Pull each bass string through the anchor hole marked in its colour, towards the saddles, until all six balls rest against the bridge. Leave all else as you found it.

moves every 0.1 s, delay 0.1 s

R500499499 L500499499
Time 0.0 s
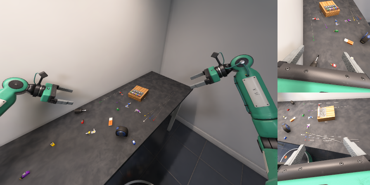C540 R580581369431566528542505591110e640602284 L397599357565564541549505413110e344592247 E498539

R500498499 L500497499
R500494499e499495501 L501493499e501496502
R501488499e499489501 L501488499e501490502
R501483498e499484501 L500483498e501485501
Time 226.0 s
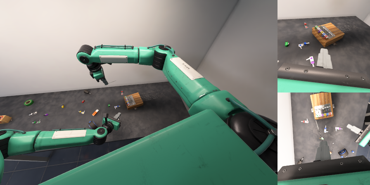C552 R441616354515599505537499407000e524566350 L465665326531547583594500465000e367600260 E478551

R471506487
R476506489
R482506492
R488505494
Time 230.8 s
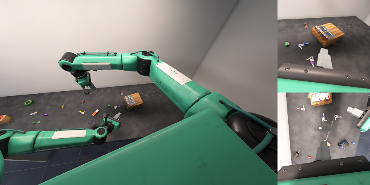C552 R426621348515599505537500407000e512568345 L465665326531547583594500465000e367600260 E478551

hold
hold
hold
hold
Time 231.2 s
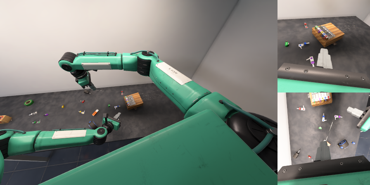C552 R426621348515599505537500407000e512568345 L465665326531547583594500465000e367600260 E478551

hold
hold
hold
hold
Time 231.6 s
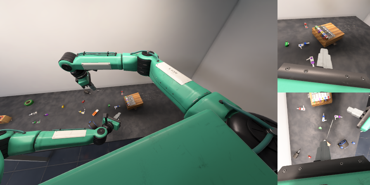C552 R426621348515599505537500407000e512568345 L465665326531547583594500465000e367600260 E478551

hold
hold
hold
hold
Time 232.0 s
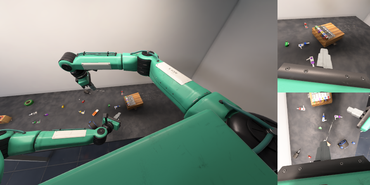C552 R426621348515599505537500407000e512568345 L465665326531547583594500465000e367600260 E478551

hold
hold
hold
hold
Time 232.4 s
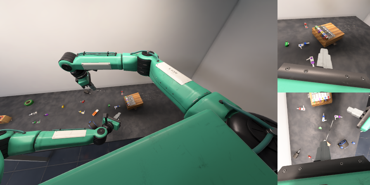C552 R426621348515599505537500407000e512568345 L465665326531547583594500465000e367600260 E478551

hold
hold
hold
hold
